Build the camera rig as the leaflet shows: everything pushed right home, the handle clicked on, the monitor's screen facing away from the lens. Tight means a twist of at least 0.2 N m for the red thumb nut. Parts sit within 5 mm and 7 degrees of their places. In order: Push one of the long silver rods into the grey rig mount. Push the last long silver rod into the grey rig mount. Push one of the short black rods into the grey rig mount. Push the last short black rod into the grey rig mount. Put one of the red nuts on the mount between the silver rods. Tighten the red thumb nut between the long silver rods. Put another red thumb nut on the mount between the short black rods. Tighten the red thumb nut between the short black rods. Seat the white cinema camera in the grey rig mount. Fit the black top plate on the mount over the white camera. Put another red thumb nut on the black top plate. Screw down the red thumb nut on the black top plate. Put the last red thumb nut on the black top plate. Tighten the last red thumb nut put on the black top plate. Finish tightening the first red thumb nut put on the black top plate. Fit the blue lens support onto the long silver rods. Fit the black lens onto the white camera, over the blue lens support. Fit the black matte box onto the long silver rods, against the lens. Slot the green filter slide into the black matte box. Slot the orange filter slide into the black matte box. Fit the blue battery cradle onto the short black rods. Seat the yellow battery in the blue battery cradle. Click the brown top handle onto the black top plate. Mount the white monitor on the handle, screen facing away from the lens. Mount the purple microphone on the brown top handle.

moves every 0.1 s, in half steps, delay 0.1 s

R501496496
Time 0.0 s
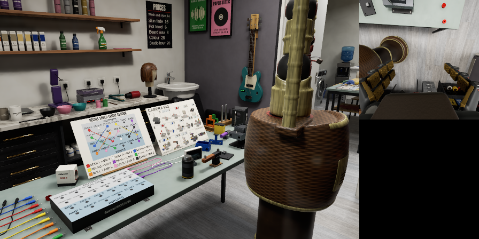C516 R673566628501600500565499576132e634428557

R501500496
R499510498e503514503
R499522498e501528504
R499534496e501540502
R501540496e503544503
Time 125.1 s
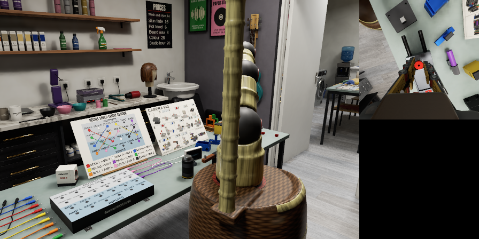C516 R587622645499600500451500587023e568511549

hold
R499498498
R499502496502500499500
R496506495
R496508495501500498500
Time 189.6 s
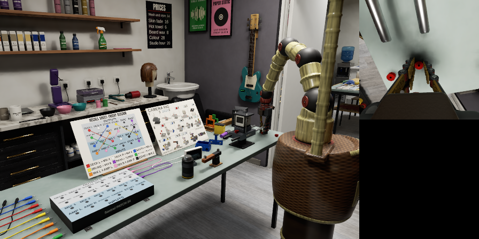C516 R649654705500600501444499583024e654504636

hold
hold
hold
hold
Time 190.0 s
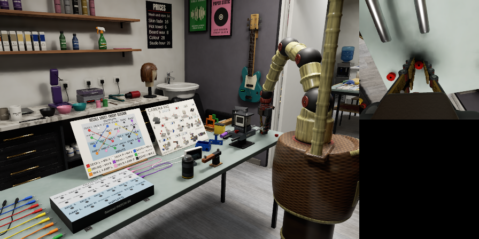C516 R649654705500600501444499583023e654504636

R499488498
R499480498
R498466494
R495450489
R489432482500502500500
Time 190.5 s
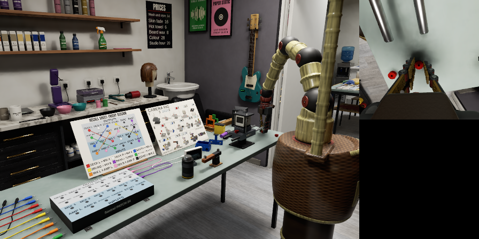C516 R649650705500600501444499583023e654502634

R485416477
R482406472500504500500
R479400469
R476398465498504501500
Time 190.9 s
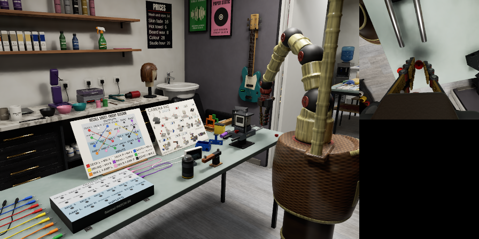C516 R646633701500600502446498584023e653490624

R476396467498506501500
R476398465
R473402464498504501500
R467414455498506501500
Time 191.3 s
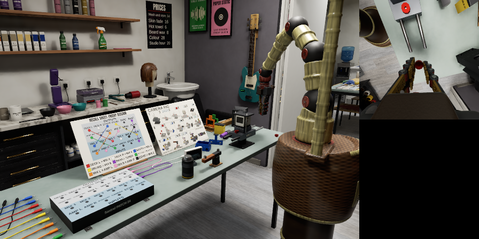C516 R641612694500600502449498586023e652478610

R460428447
R450446435498504501500
R441460425498504501500
R437472418498504501500
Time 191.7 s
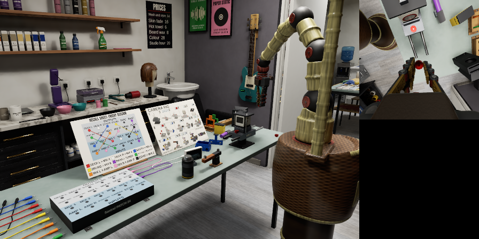C516 R632596683500600502452498588023e650469595

R437476416498506501500
R436478414
R434478415499504502500
R437478416499504502500
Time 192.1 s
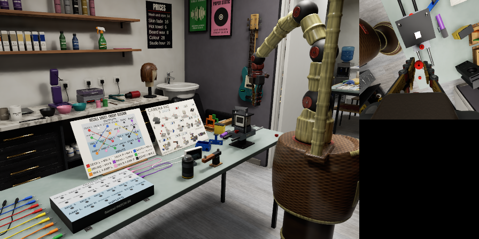C516 R618591666500600502455499589023e648464581

R440480421499504502500
R448490434498504501500
R457500446498504501500
R471510463
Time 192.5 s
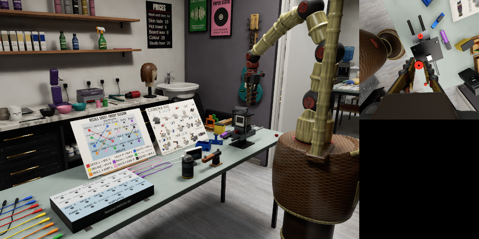C516 R605588649500600502458498591023e648462570

R483516478499502502500
R495516491
R501512498
R502506499
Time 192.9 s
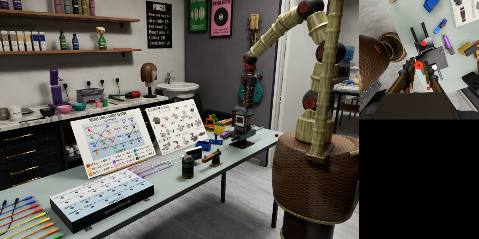C516 R600591644500600501459499591023e647462569

hold
hold
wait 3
R502498501
hold
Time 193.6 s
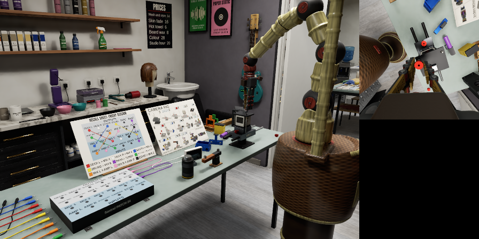C516 R600592644499600501459499591023e647462570

hold
hold
R503498497
R501504498500502500500
R502508499
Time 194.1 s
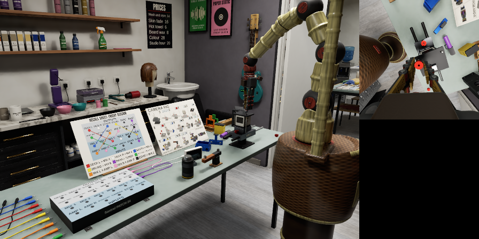C516 R601593644499600501459499591023e647462570

R502510499
R502508499
R501508498
R501508498
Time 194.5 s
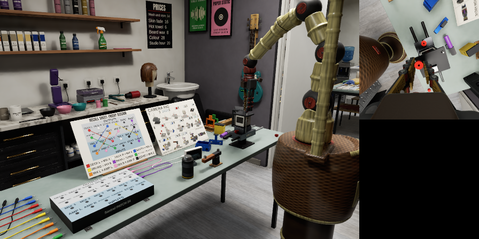C516 R601595644499600501460499592023e646463571

R502508499
R502506501
R502504499
R504502499
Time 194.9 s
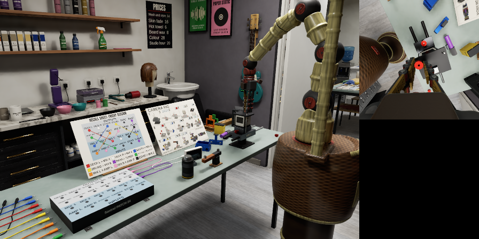C516 R600597644499600501460499592023e645463573

R505500496
R503500495
hold
R499500498
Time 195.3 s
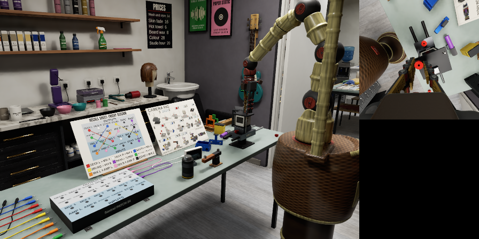C516 R601598644499600501460499592023e645463573

R500500500
R502500501
R502502501
R502504499
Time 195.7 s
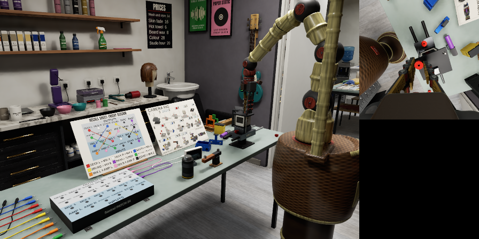C516 R601598644499600501460499592023e645464573

R501506498
hold
hold
R502498499
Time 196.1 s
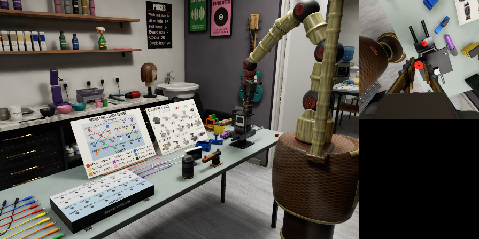C516 R600599644499600501460499592023e645464574

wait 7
R502498499500500500510
R502498499500500500506
hold
hold
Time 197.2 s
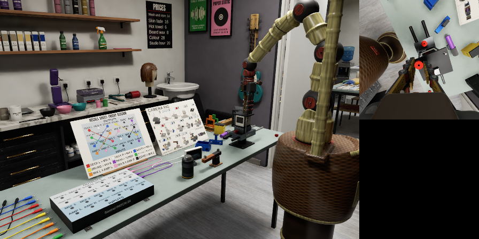C516 R600599644500600501460499592023e644464574

hold
hold
hold
R514498498
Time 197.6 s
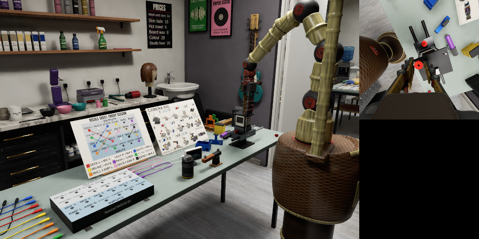C516 R600600644500600501460499592029e644464574

R529500498
R529500508
R520498519
R479498508
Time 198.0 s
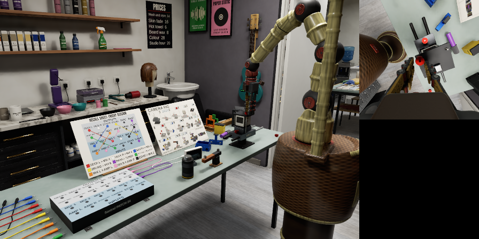C516 R605600645499600501460499592029e646464574

R434498479
R441496469
R487496477
R532496495
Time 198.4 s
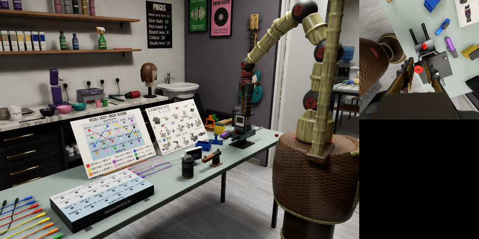C516 R597600642500600501460500592029e643464575

R556496513
R550496523
R530496525
R479496508
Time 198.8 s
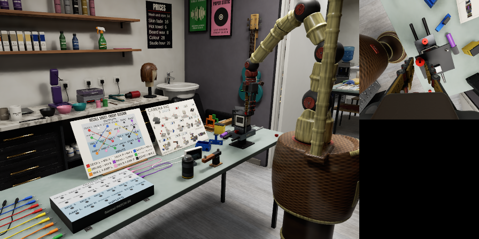C516 R604600645499600501460499592029e646464573

R431500478
R439498469
R487498477
R532496495
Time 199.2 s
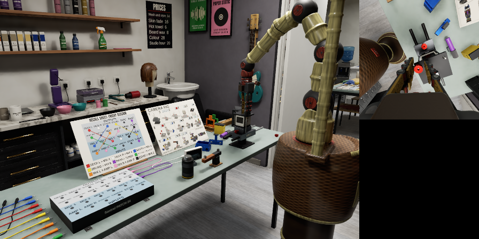C516 R597600642500600500460500592030e643464575

R558496513
R550496523
R530498525
R479496508
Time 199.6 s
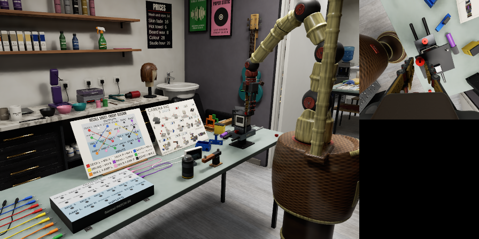C516 R605600645499600501460499592029e646464573

R431498478
R437498470
R487498477
R532496495
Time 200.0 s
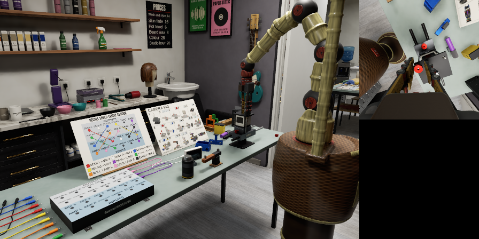C516 R597600642500600500460500592030e643464575

R555496511
R550496523
R530498525
R479496508
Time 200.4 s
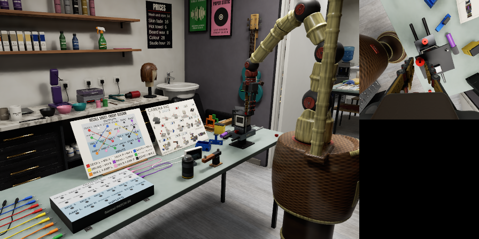C516 R605600645499600501460499592029e646464574

R431498478
R439498469
R487498477
R532496495
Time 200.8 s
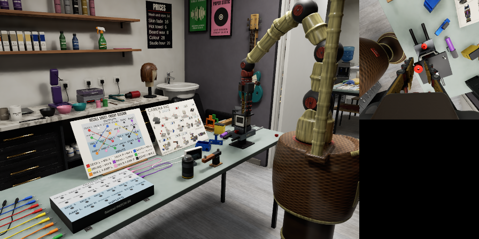C516 R597600642500600500460500592030e643464575

R556494513
R550496523
R530498525
R481498507
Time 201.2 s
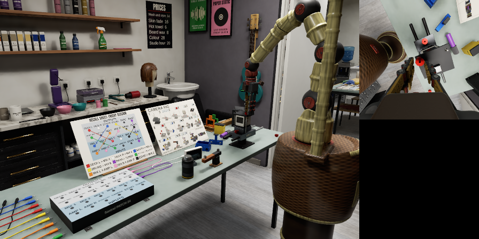C516 R604600645499600501460499592029e646464573

R431498478
R437498470
R485498477
R532496495
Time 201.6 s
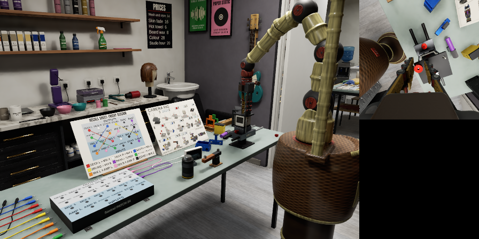C516 R596600642500600501460500592029e643464574

R557496511
R550496523
R530498525
R479496508
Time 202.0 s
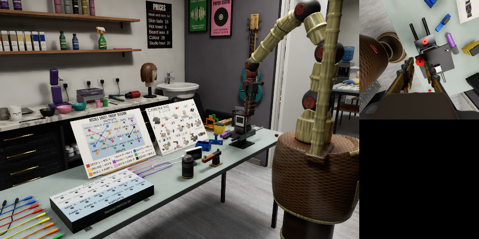C516 R604600645499600501460499592029e646464573

R431498478
R439498469
R487498477
R532496495
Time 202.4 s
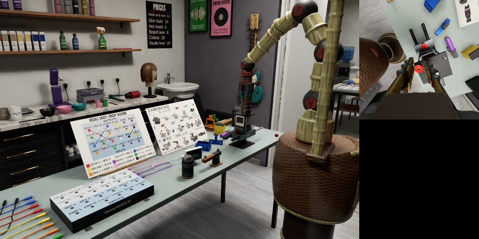C516 R597600642500600500460500592030e643464575

R555494511
R537496512
R501498502
R482498497
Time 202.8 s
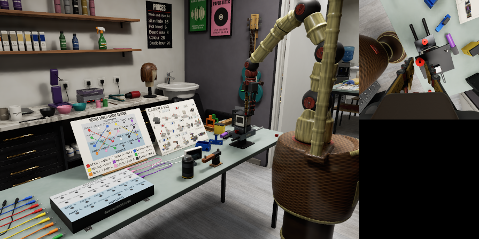C516 R603600644499600501460499592030e646464573

R486498496
hold
hold
hold
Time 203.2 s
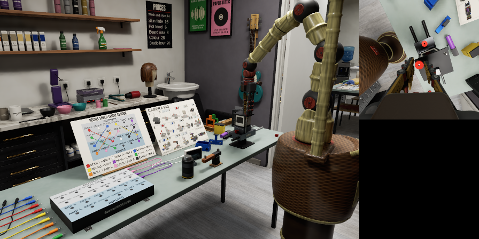C516 R600600644500600501460499592029e645464574

hold
R502490499
R502480501
R510468505500502500500
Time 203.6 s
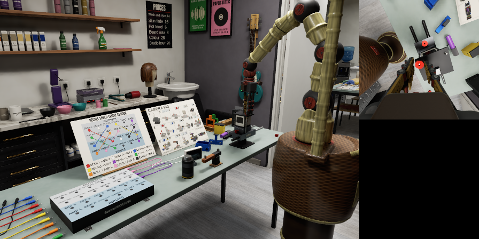C516 R601599644500600501460499592029e645464573

R520464511500504500517
R538466523500506500500
R554472537500508500500
R571480551500510500500
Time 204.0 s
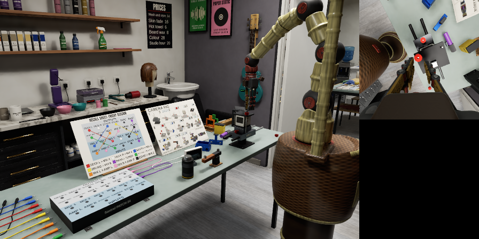C516 R605593646500600501463499593030e648462571

R583490559500512500500
R590496562499514498500
R590496562501514498500
R590496560501512498500
